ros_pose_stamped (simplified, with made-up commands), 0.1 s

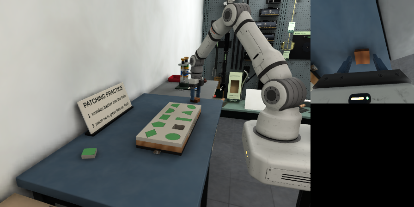R 421 -445 30, 0 0 -100, -36 -93 0, 64. Base. Camera 294 863 420, 27 -91 -32, -96 -28 -1
pose: {position: {x: 0.4205, y: -0.4450, z: 0.0302}, orientation: {x: 0.984, y: -0.181, z: -0.001, w: 0.000}}
gripper: {position: 0.0644}
base: {forward: 0.0000, left: 0.0000, turn_left: 0.000}

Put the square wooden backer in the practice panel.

pose: {position: {x: 0.4210, y: -0.4453, z: 0.0271}, orientation: {x: 0.984, y: -0.181, z: -0.001, w: 0.001}}
gripper: {position: 0.0604}
base: {forward: 0.0002, left: 0.0000, turn_left: 0.000}
